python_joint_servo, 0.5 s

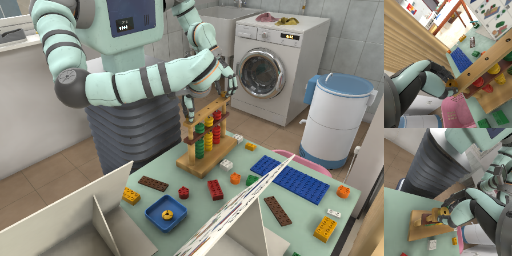R joints 58 32 -48 85 140 -123 -45, 414 -82 933, 0 0 -100, -83 56 0, 16, tips 15 23 104, 22 52 105, 3 51 105. L joints 25 18 -35 129 54 -143 106, 397 105 932, 0 1 -100, -99 -13 -1, 17, tips 14 -24 104, 20 -53 105, 5 -55 105. Torso joints 292. Base. Camera 864 -548 1320, -58 60 -55, 74 68 -3
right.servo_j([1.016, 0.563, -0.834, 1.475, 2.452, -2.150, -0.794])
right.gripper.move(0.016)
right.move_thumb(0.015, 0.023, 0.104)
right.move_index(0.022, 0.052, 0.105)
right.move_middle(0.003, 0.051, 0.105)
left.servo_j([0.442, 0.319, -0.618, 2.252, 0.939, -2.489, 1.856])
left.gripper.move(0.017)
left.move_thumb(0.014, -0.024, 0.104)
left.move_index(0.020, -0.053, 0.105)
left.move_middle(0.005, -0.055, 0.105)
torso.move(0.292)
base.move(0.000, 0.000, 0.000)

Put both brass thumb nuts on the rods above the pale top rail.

right.servo_j([0.901, 0.608, -0.731, 1.614, 2.234, -1.920, -0.581])
right.gripper.move(0.001)
right.move_thumb(0.015, 0.049, 0.094)
right.move_index(0.018, 0.041, 0.102)
right.move_middle(0.004, 0.037, 0.098)
left.servo_j([0.488, 0.554, -0.630, 2.289, 1.019, -2.057, 1.446])
left.gripper.move(0.002)
left.move_thumb(0.015, -0.050, 0.094)
left.move_index(0.018, -0.041, 0.101)
left.move_middle(0.005, -0.041, 0.099)
